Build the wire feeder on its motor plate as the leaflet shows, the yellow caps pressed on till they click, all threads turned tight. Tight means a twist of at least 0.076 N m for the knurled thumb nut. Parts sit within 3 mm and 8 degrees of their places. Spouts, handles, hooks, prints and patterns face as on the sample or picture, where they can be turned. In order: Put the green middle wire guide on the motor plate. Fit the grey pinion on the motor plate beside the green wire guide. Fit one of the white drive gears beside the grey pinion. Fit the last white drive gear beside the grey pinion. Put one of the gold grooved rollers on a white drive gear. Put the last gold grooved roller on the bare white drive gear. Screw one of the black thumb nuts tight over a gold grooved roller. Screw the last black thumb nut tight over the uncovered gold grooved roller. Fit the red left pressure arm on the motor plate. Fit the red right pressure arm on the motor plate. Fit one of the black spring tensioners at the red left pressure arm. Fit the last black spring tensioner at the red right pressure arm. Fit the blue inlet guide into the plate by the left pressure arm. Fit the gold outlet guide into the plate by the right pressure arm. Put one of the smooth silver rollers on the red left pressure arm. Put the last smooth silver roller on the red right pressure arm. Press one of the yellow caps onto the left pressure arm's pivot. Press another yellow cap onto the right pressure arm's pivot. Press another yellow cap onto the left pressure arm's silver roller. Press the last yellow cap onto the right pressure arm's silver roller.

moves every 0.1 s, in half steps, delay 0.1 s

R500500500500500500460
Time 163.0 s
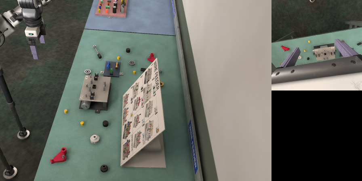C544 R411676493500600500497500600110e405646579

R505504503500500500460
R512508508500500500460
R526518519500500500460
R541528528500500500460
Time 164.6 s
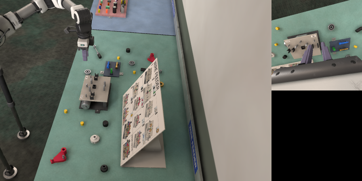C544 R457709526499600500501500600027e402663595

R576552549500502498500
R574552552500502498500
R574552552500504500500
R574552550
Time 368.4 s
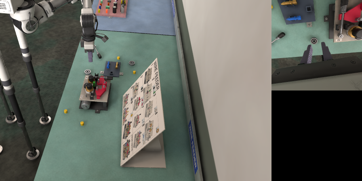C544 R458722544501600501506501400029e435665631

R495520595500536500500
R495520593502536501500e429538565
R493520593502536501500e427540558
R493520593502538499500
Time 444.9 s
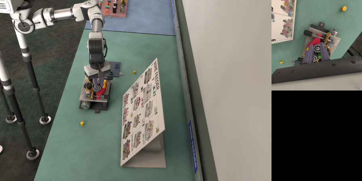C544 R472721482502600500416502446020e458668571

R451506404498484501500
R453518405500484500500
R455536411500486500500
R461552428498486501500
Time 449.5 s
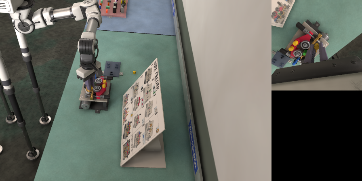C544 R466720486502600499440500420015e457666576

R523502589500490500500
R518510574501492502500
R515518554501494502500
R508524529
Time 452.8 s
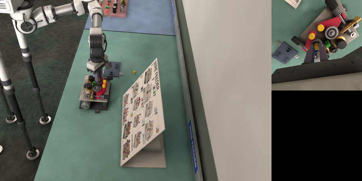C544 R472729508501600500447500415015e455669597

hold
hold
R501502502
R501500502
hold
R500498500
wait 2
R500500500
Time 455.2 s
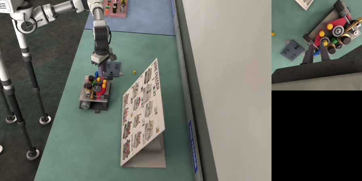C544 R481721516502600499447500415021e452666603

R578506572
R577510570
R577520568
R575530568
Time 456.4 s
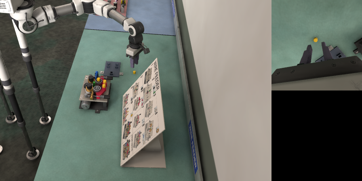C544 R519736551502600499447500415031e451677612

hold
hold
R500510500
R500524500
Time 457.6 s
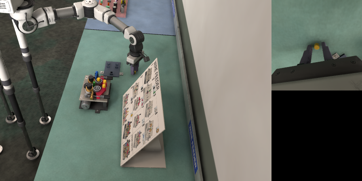C544 R519750551501600499447500415031e452684611

hold
hold
R500498500500500500469
hold
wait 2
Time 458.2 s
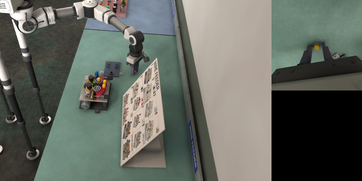C544 R519750551501600499447500415026e452684611

hold
hold
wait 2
R500490500
R499476498
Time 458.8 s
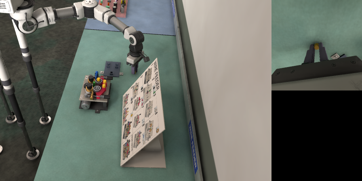C544 R519750551501600499447500415015e452684611

R493452490500498500500
R484434480500496500500
R469426463500494500500
R456426446500494500500
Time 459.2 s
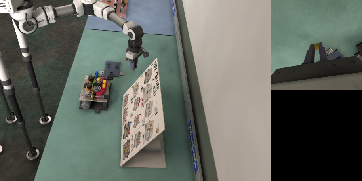C544 R517739548502600499449500414015e451679611

R444434434500494500500
R440442427500494500500e503470481
R436452424501494502500e507478473
R434462421499494502500
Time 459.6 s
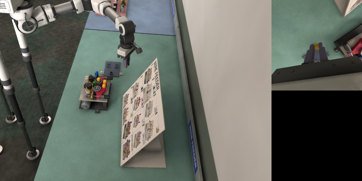C544 R504724532502600500453501412015e452670606

R434474419498494501500
R431484417500492500500
R429492416500492500500
R430498413500494500500
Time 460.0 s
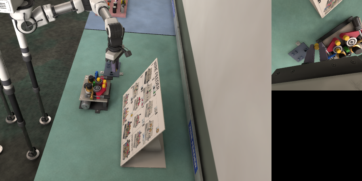C544 R489720514502600500458500409015e454666598

R431498415500494500500
R434500419498494501500
R444508433498496501500
R457518450501496502500
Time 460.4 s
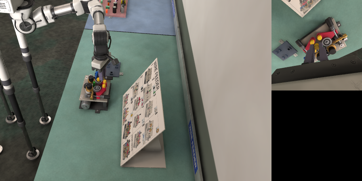C544 R477720499502600499462500408015e456665589

R475522470
R488522487
R497514497
hold
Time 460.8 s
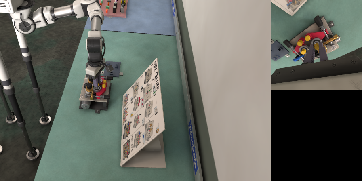C544 R472724494501600500463500407015e457666583

hold
R500500500
hold
R500502500498500499500
R499502502
R499502502
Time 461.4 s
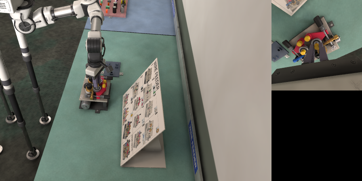C544 R472725494502600499463500407015e457666583

R500504500
R502508499
R500510500
R500512500
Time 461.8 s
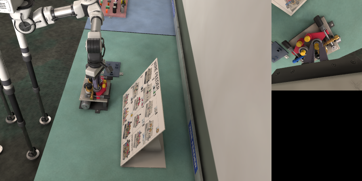C544 R472726494502600499463500407015e457667583

R500512500
R500512500
R500512500
R500512500
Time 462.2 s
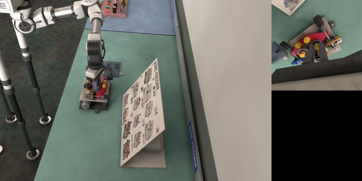C544 R472728494502600499463500407015e457668584

R500514500
R502520499
R502524499
R502526499
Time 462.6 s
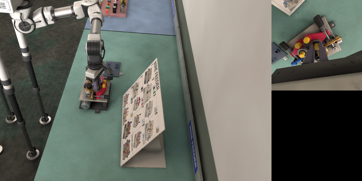C544 R472729494502600499463499407015e458668583

R502532499
R502536499
R502542499
R502504499
hold
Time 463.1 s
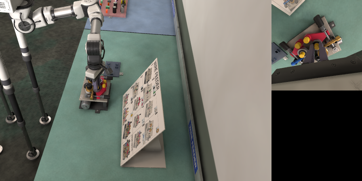C544 R472729494503600498463500407015e457668583

hold
hold
hold
hold
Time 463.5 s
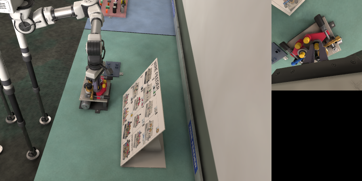C544 R472729494502600499463500407015e458668583

R500502500
R500500500
hold
hold
R500498500500500500510
R500500500500500500505
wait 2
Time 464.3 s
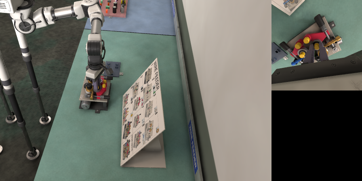C544 R472729494502600499463500407023e457668583

R500494500
R500484500
R497466503
R490446507
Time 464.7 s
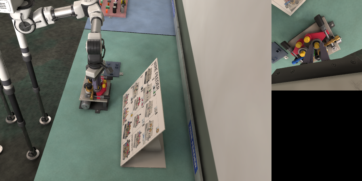C544 R472726494502600499463499407020e457667583

R480430516
R470418525
R464416529502500499530
R466426526
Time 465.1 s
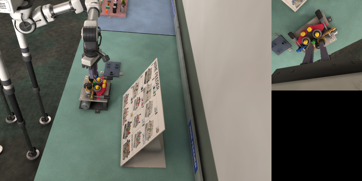C544 R467711498502600499463500407020e455660587

R472444520500500500500
R483464515
R490480507
hold
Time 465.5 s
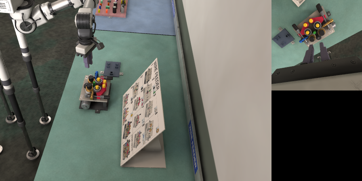C544 R462700502503600499463500407024e451653591

hold
hold
hold
hold
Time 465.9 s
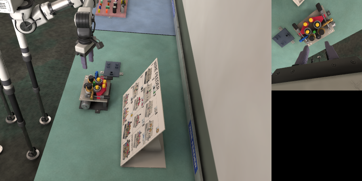C544 R461700502502600499463500407050e451653591

hold
hold
hold
hold
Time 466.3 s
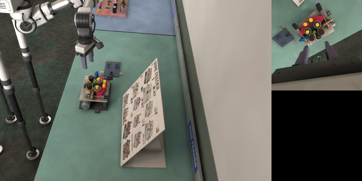C544 R461700502502600499463500407050e451653591

hold
hold
hold
hold
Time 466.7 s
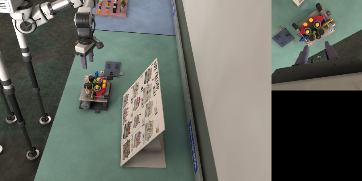C544 R461700502502600499463500407050e451653591

done
